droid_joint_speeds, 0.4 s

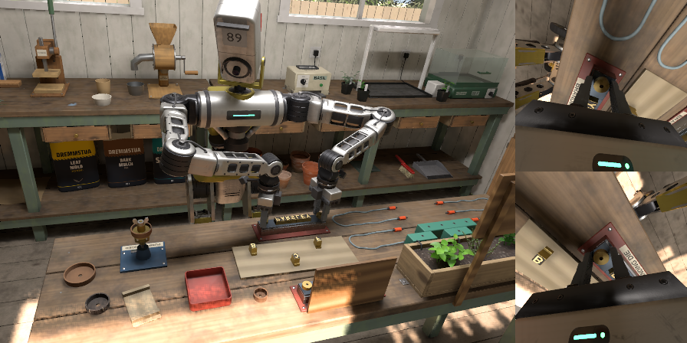R joints 86 8 -103 107 -98 78 -143, 315 37 872, 0 0 -100, -90 44 0, 33. L joints 90 66 -109 131 -103 76 169, 315 240 873, 0 0 -100, 98 22 0, 32. Torso joints 411. Base. Camera 1263 -335 1616, -83 29 -48, 28 96 9

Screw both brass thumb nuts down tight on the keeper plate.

[-0.01, 0.00, 0.01, 0.00, -0.01, 0.01, 0.15, 1.00, 0.00, 0.00, 0.00, -0.01, 0.00, 0.00, -0.01, 1.00, 0.000, 0.000, 0.000, 0.000]
